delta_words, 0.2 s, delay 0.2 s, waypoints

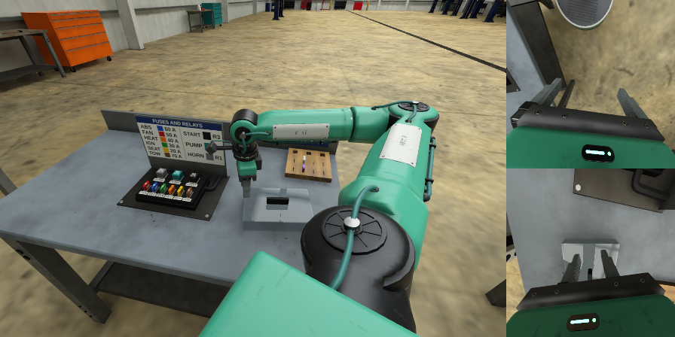R -22 466 512, -1 100 0, -16 -1 99, 40. L -439 204 10, 0 100 0, -53 0 -85, 110. Base. Head -58 37. Camera 577, 0 61 80, 100 0 0

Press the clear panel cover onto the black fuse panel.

R right 94 down 2 near 6 cw 10 L near 1 tipaway 0 E503500
